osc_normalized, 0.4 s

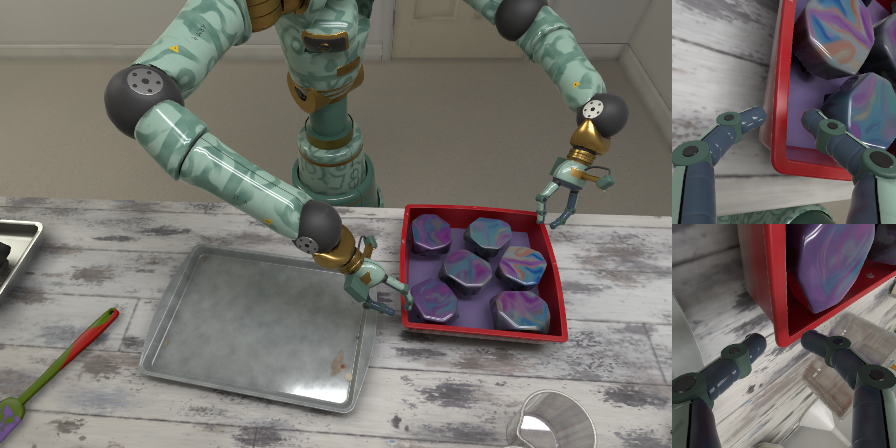R 494 -278 923, 63 27 -73, 50 57 65, 17, tips 0 -14 96, 0 13 97. L 548 8 921, 20 -69 -70, -58 -66 48, 17, tips 0 14 97, 0 -14 97. Camera 644 -487 1463, -47 36 -80, 65 76 -5

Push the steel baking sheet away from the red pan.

[-0.050, -0.056, 0.089, 0.000, 0.000, 0.000, 0.60, 0.000, 0.000, 0.000, 0.000, 0.000, 0.000, 0.039, 0.040, 0.105, 0.000, 0.000, 0.000, 0.60, 0.000, 0.000, 0.000, 0.000, 0.000, 0.000]
